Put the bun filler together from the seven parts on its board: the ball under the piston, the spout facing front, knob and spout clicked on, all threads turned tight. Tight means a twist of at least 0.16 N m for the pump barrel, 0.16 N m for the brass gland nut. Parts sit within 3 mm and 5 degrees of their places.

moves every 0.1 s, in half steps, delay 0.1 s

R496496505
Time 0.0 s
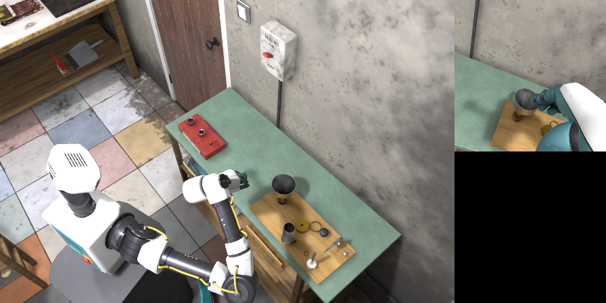C553 R478783424495596527586490549096t515488623i521606624m504606625r487607622l472604602e489777337

Rm500498500
Ri498500500m500481499r500489501l500498501
Ri496500500m500456485r500458494l502476507
Ri495500500m502444462r502436467l506446496
Rm502458456r503448447l507438468
Ri498500500m502481468r502475456l504462454
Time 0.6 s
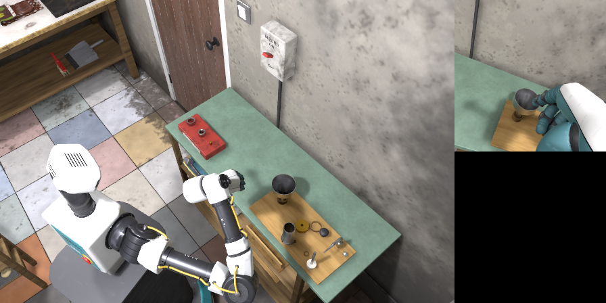C553 R478783425495596527586491549076t515488623i517605624m505553600r488551604l476564606e489777337

Rr501496479l502488462
Rm500499494l500500484
Rm500500495r500501495l501500495
Rl500500498 B501496496
Rr500500498 B503485486
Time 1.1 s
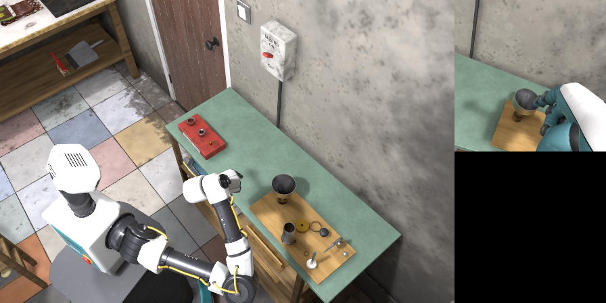C553 R479783424495596527587490549072t515488623i516605624m506543575r490540567l479539560e489777337

Rr500500499 B505472474
B507462466
Rr500501499 B508459463
B507464467
B505474476
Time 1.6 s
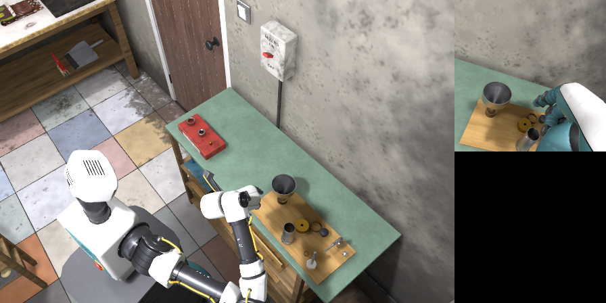C553 R498783407498596527591491540072t515488623i516605624m506543574r490540566l478539560e496776320

hold
hold
hold
hold
hold
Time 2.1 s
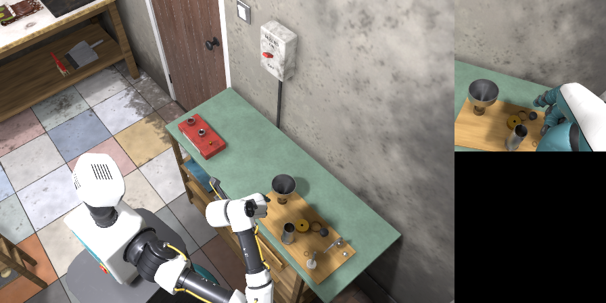C553 R500783402499596527592490538072t515488623i516605624m506543574r490540566l478539560e501779315

hold
hold
hold
hold
R495498503500504507500t500506502i500494502
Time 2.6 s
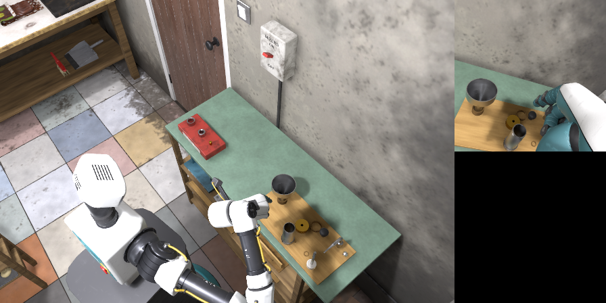C553 R501783401499596527592491538072t515488623i516605624m506543574r490540566l478539560e500777313

R497500499498508515500t500512501i500489501
R500504496497512525500i500488501
R500506496498512532500t500511500i500489500
R500508493497514534500t500511500i500489500
R497506490497516534500t500513500i500488500
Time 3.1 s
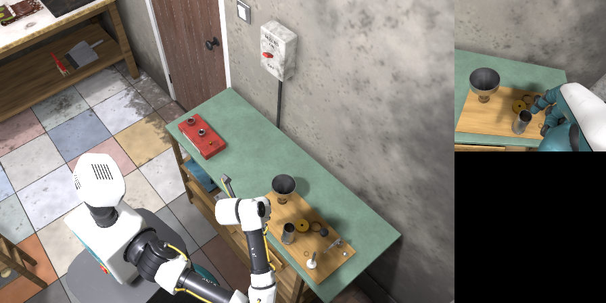C553 R501785400483595527595509530050t515502624i516591625m506543574r490540566l478539560e501779315

R495506491497516534500t500512500i500488500
R496506493496516535500t500511500i500488500
R496504493495514534500t500510500i500488500
R494504494495514534500t500509500i500495500
R494504494495514534500t500508500i500495500
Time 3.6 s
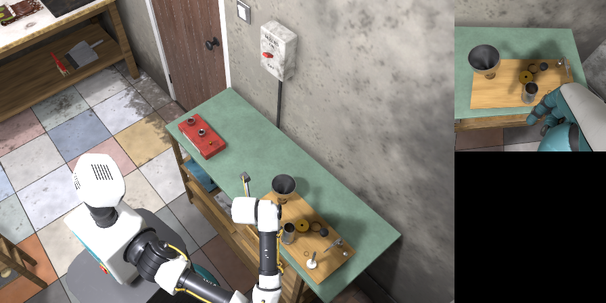C553 R500787397459587528591538516023t515519625i516572626m506543574r490540566l478539560e500780315

R492504495497514534500t500506499i500490498m500500499r500500499l501500499
R491504494496514535500t500502500i499497500m500500501r500500499l501500500
R491502494495516534500t501509498i501491498m500500499l500500499
R492500495495514534500t500499500i500503500m500500501r500500501l500500501
R492500495493514535500i500503500
